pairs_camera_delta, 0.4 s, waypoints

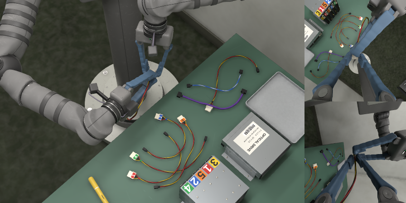R -3 -73 1376, 62 -57 53, 4 -66 -75, 6. L 1 -97 1383, -4 67 75, -97 -20 12, 23. Camera 1456, -2 -46 -89

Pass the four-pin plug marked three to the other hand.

R: position x=+0 y=+0 z=+0 grip=-6 | L: position x=+0 y=+0 z=+0 rotation rx=+0.0 ry=+0.0 rz=+0.0 grip=+19
